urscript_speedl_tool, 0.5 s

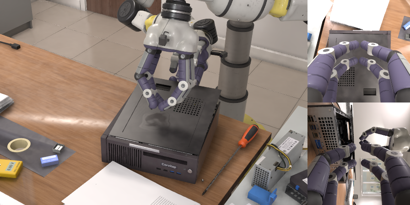R 111 776 1351, -31 2 -95, -1 -100 -2, 14, tips 30 -20 234, 29 20 234, -29 20 234, -29 -20 235. L 40 744 1136, -13 91 -39, -95 0 32, 2, tips 30 17 232, 29 -11 233, -29 -14 232, -29 13 233. Camera 930, 1 55 84, 100 -2 0

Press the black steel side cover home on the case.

speedl(in_tool([0.000, 0.000, 0.000, 0.00, 0.00, 0.00]), a=5) # right
rq_move(237) # right
set_thumb([0.000, 0.000, 0.000]) # right
set_index([0.000, 0.000, 0.000]) # right
set_middle([0.000, 0.000, 0.000]) # right
set_ring([0.000, 0.000, 0.000]) # right
speedl(in_tool([0.000, 0.000, 0.000, 0.00, 0.00, 0.00]), a=5) # left
rq_move(255) # left
set_thumb([0.000, -0.008, -0.002]) # left
set_index([0.000, 0.012, -0.005]) # left
set_middle([0.000, 0.009, -0.004]) # left
set_ring([0.000, -0.009, -0.004]) # left
